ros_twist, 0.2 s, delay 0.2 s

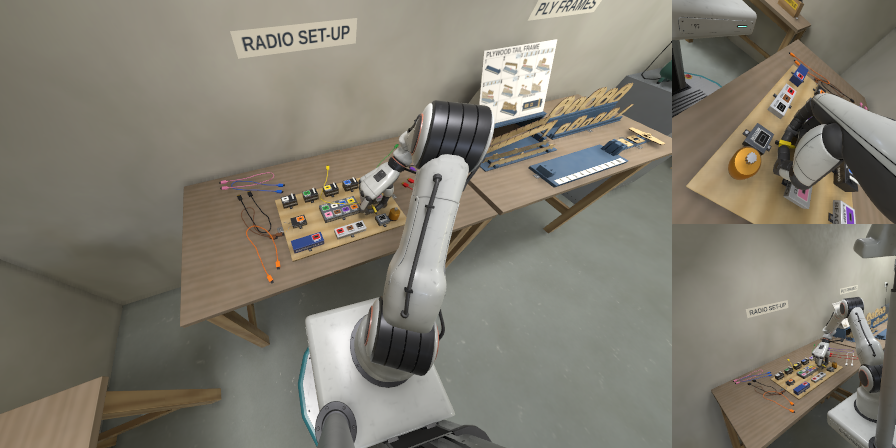R 522 -147 17, -3 -1 -100, -18 98 0, 0, tips 24 54 154, 26 78 155, 9 62 95, -14 57 85, -30 57 76. Base. Camera 13 137 714, 57 -14 -81, -25 -97 0

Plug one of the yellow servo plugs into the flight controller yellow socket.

twist: {linear: {x: 0.000, y: 0.001, z: 0.080}, angular: {x: 0.00, y: 0.00, z: 0.00}}
gripper: {position: 0.000}
thumb: {thumb_x: -0.001, thumb_y: 0.005, thumb_z: -0.002}
index: {index_x: 0.000, index_y: 0.000, index_z: 0.000}
middle: {middle_x: 0.000, middle_y: 0.003, middle_z: -0.008}
ring: {ring_x: -0.003, ring_y: 0.005, ring_z: -0.005}
little: {little_x: -0.001, little_y: 0.003, little_z: -0.005}
cmd_vel: {linear: {x: 0.000, y: 0.000}, angular: {z: 0.00}}
